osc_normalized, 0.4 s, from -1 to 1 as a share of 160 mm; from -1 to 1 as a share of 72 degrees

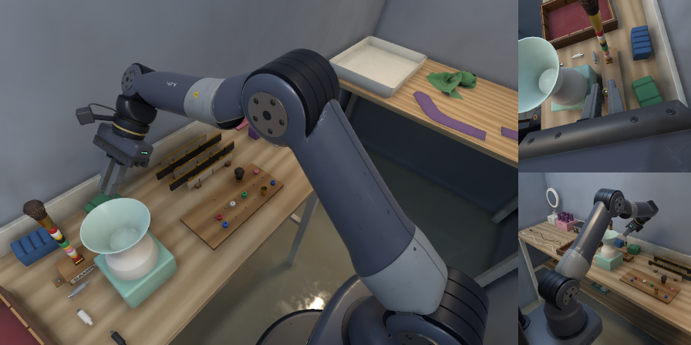R 667 111 178, 0 64 -77, 100 1 0, 12. Base. Camera 225 267 659, 33 -59 -73, -82 -56 8

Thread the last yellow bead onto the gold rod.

[0.000, 0.002, -0.211, 0.000, 0.000, 0.000, 0.57, 0.000, 0.000, 0.000]
